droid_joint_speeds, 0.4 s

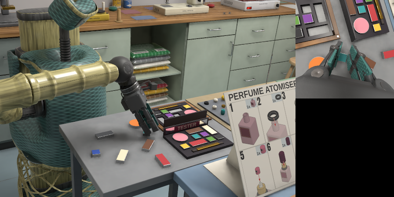R joints 118 28 94 128 99 68 49, 495 134 36, 26 39 -88, 83 -56 -1, 25. Torso joints 266. Camera 1392 -482 641, -76 50 -42, 54 84 5

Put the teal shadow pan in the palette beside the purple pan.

[0.04, -0.07, 0.09, -0.06, 0.10, 0.00, -0.18, 0.79, 0.000]
